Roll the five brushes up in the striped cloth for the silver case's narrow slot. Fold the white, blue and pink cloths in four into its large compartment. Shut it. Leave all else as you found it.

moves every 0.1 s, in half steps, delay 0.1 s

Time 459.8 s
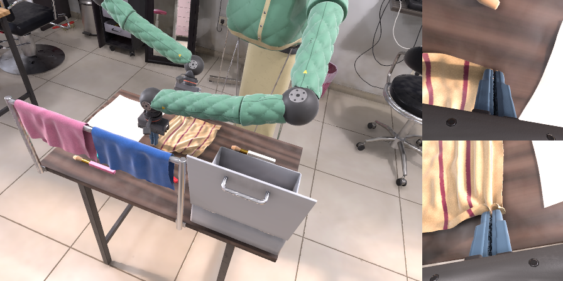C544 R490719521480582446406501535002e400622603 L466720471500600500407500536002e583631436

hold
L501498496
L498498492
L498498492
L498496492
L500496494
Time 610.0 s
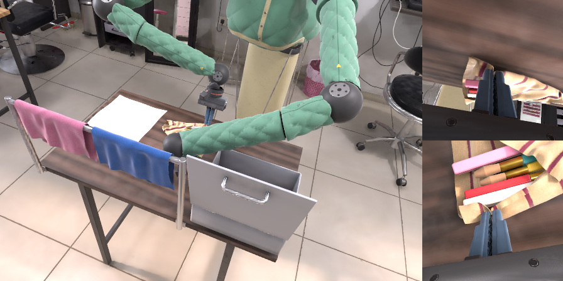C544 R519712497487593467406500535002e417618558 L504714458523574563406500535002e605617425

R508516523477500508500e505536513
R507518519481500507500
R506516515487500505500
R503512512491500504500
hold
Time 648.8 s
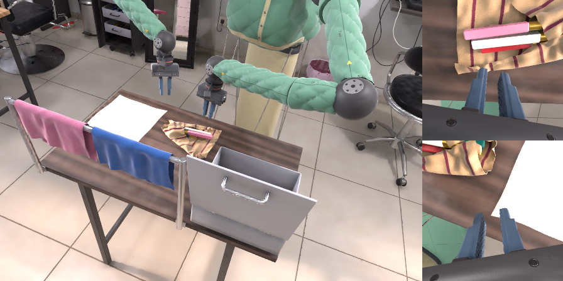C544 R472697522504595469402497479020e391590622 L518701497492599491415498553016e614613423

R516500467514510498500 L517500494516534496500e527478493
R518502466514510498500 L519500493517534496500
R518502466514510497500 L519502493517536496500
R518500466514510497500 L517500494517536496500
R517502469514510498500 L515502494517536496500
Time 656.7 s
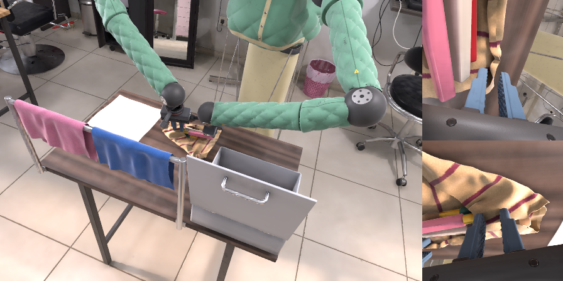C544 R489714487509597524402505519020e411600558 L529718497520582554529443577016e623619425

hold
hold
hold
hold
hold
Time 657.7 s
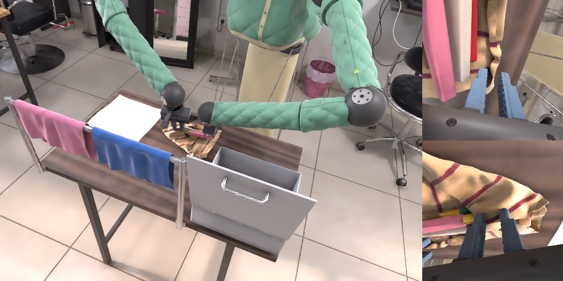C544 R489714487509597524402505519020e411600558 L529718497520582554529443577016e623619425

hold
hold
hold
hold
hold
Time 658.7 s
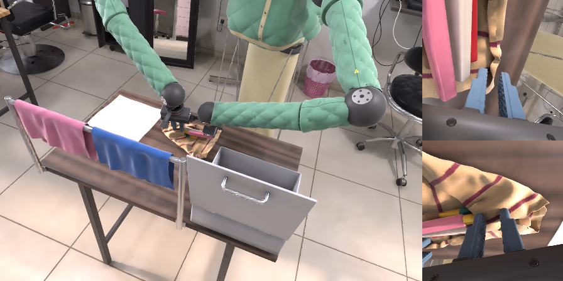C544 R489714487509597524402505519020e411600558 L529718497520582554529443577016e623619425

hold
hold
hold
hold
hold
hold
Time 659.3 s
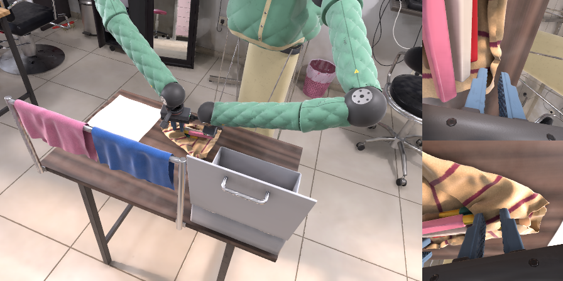C544 R489714487509597524402505519020e411600558 L529718497520582554529443577016e623619425

hold
R499502504500500500497 L500498502500500500497
hold
L501498504500500500497
R500502502498500500497 L499498504500500500497
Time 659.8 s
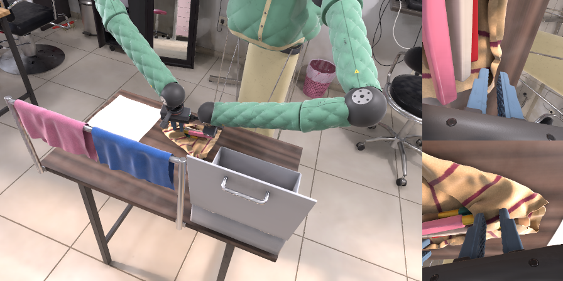C544 R489714488509597524402504519017e411600558 L529719497520582554529443576012e623619425

R500502502498500500497 L499498502500500500497
R501502504500500500497
R501500504500500498497 L500498502498500499497
R501500504500500498497
R501500504500500500497 L501496504500500500500
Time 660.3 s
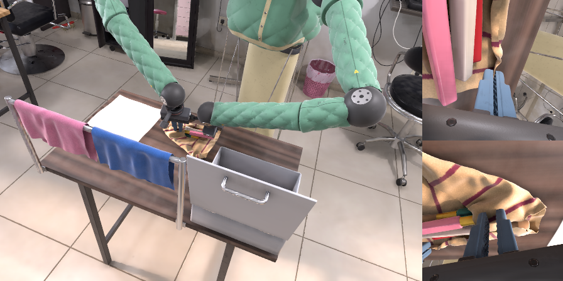C544 R489714487509597524402505519010e411600559 L529719497521582553529443577002e623619425

hold
R500500502500500500497 L500498502
hold
hold
hold
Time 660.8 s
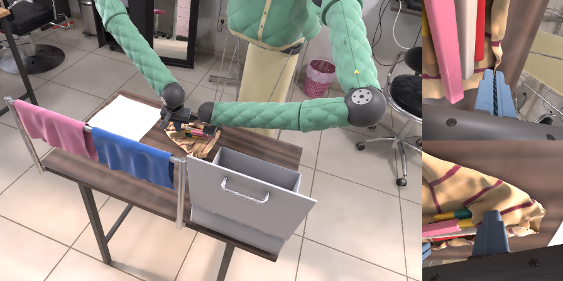C544 R489714488509597525402504519000e411601558 L529719497520582554529443577002e623619425

hold
hold
hold
hold
hold
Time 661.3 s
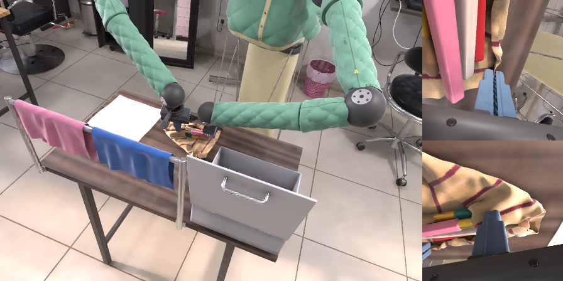C544 R489714488509597524402504519000e411601558 L529719497520582554529443577002e623619425

hold
hold
hold
hold
hold
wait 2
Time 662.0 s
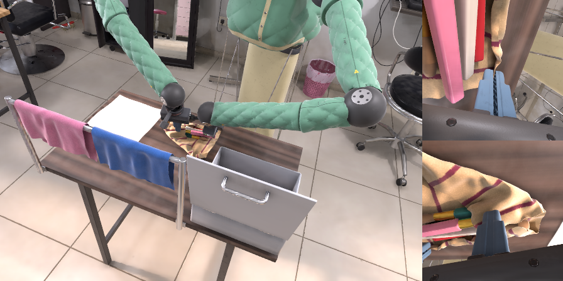C544 R489714488509597524402504519000e411601558 L529719497520582554529443577002e623619425

hold
hold
hold
hold
hold
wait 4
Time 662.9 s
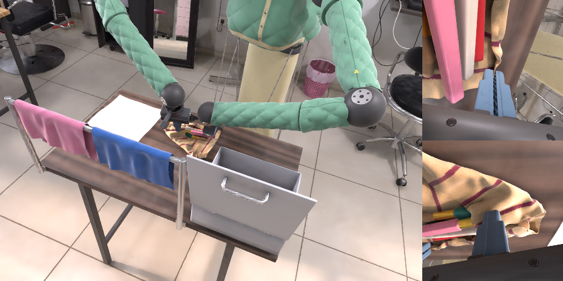C544 R489714488509597524402504519000e411601558 L529719497520582554529443577002e623619425

hold
hold
hold
hold
hold
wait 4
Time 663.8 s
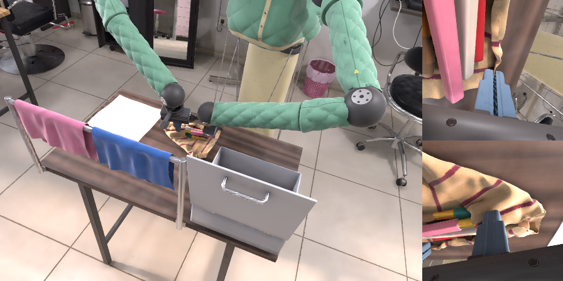C544 R489714488509597524402504519000e411601558 L529719497520582554529443577002e623619425

hold
hold
hold
hold
hold
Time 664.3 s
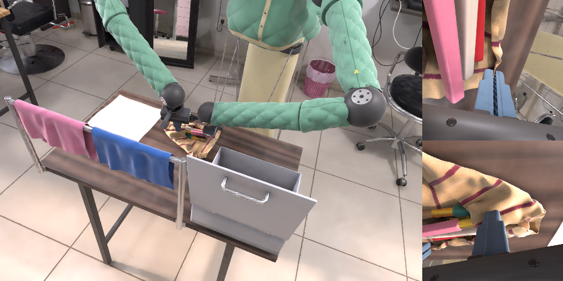C544 R489714487509597524402504519000e411600558 L529719497520582554529443577002e623619425

hold
hold
hold
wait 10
R502494500496502501528
R503490497495504503500 L500496502500498502500
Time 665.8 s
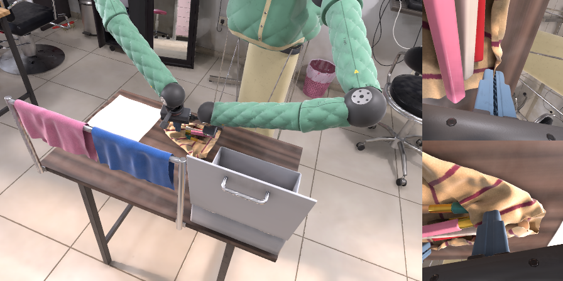C544 R489714488509597525402504519000e411600558 L529719497520582554529443577002e623619425

R503484495493506504500 L500494502501496504500
R504482493491506504500 L500494502501496506500
R506486490489506505500 L499494502501496506500
R506490490489508505500e504492491 L498494500501496506500
R505496488489508505500e506500490 L498494500501496506500
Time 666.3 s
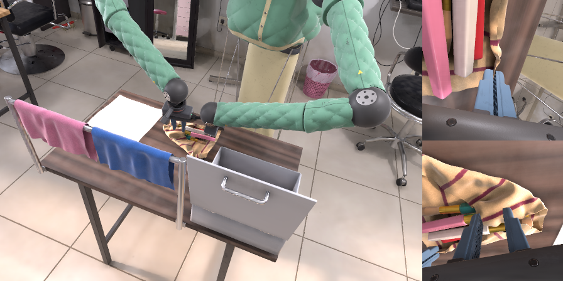C544 R490711485507598517403502524028e411598559 L529718497516582555529443577002e626619425

R507500486489508505500e508508490 L500494500501496506500
R509504485489508505500e508510490 L500494502503494505500
R509504485487508505500 L500494502504494507500
R507508488487508505500 L499494502502496508500
R506510490489508505500 L500494500501496506500
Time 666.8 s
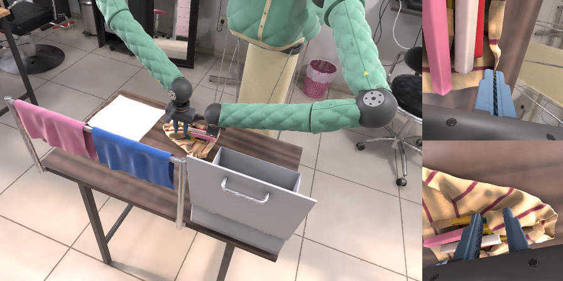C544 R492712481503600507405501531028e412598557 L529717497509581558529442577002e631620425

R501516496491506504500 L500494500501496506500
R500520500495504503500 L499494502501496506500
R500524502 L499494502501496504500
R500526502498502500500 L500494502501496504500
R499522502
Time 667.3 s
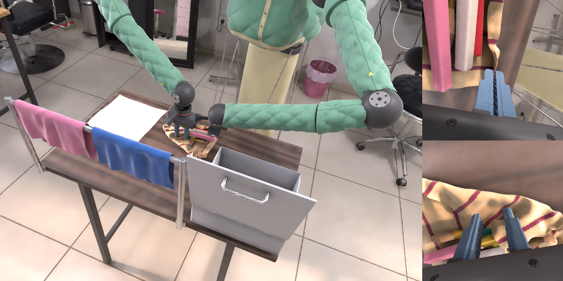C544 R493718479500600500406500535028e413601556 L529716496502581559529443577002e636620426

R499516502e507514494 L500496502500498502500
R500508502e506506492 L499496502
hold
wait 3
R500500502
hold
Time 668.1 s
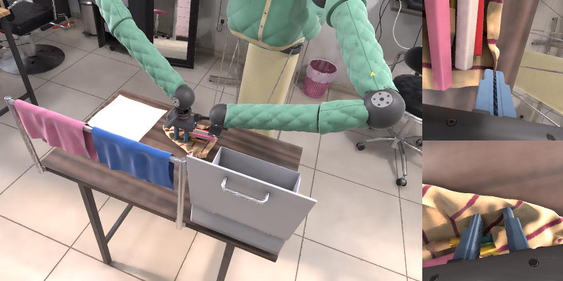C544 R493721479500600500407500536028e414603556 L529716496501580559529443577002e637620426

hold
R499498504
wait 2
R500498502
hold
R500498502500500500497
hold
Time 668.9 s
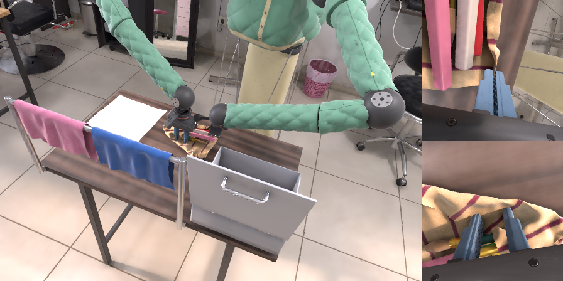C544 R493721479500600500407500536028e414604556 L529716496501580559529443577002e637620426

hold
hold
R499498502500500500497
hold
R500498502500500500497
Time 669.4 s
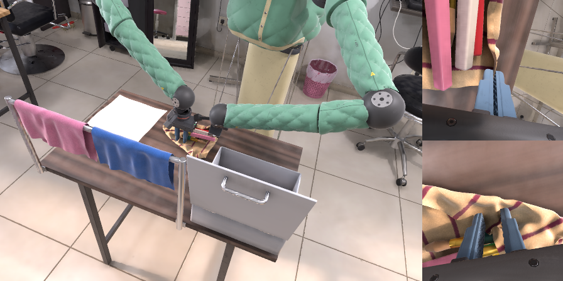C544 R493721479500600500407500536022e414604556 L529716496501580559529443577002e637620426

hold
R500498502500500500497
hold
R499498502500500500497
hold
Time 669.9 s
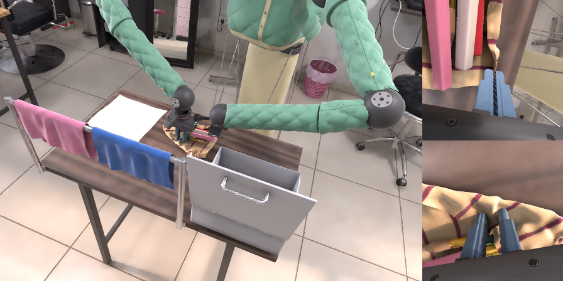C544 R493721479500600500407500536016e414604556 L529716496501580559529443577002e637620426

R501498504498500500497
hold
R500498502500500500497
hold
R499498502500500500497
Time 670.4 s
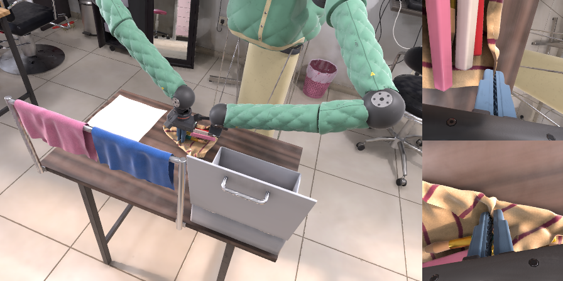C544 R493721479500600500407500536005e414604556 L529716496501580559529443577002e637620426

hold
hold
hold
hold
R500498502500500500507
hold
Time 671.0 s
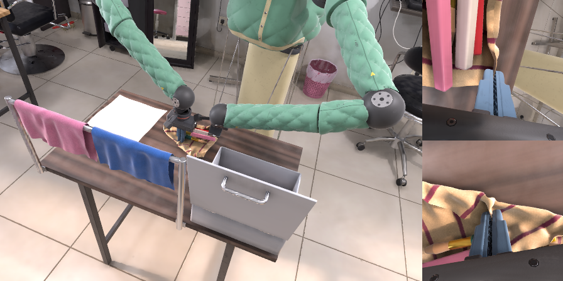C544 R493721479500600500407500536002e414604556 L529716496501580559529443577002e637620426

hold
hold
hold
hold
hold
hold
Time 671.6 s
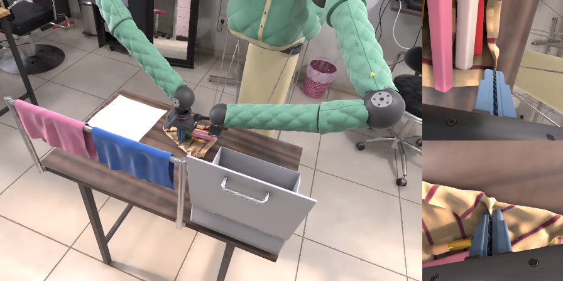C544 R493721479500600500407500536002e414604556 L529716496501580559529443577002e637620426

hold
R499496502
R499492502
R498488500
R496486501
R496488501
R496488501
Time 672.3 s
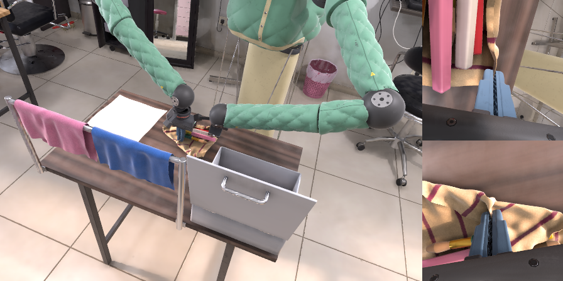C544 R492720479500600500407500536002e413603556 L529716496501580559529443577002e637620426

R498488500
R498490500
hold
hold
hold
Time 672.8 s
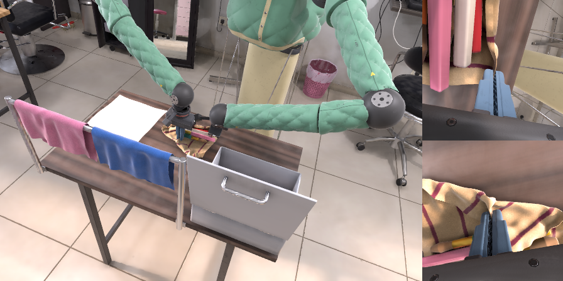C544 R492718478500600500407500536002e413602556 L529716496501580559529443577002e637620426

hold
hold
hold
hold
hold
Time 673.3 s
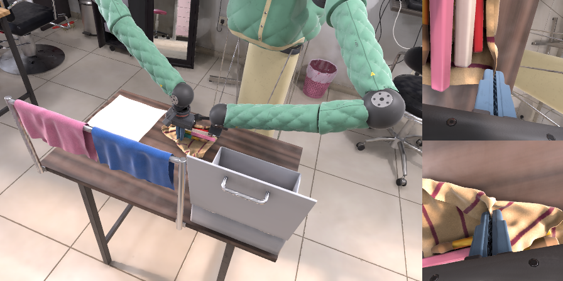C544 R492718479500600500407500536002e413602556 L529716496501580559529443577002e637620426

hold
R500496502507500496500
R500496502517500494500
R500498502526500489500
R500498502534500487500e523516469
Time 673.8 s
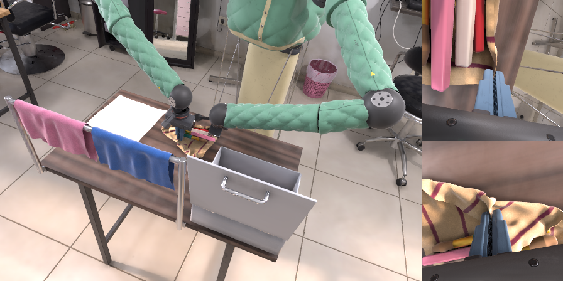C544 R492718479503600508407500536002e414602555 L529716496501580559529443577002e637620426

R502498501537500484500
R502496501537500484500
R501496504536500487500
R499494502536498487500
R499496502534500487500e538532461
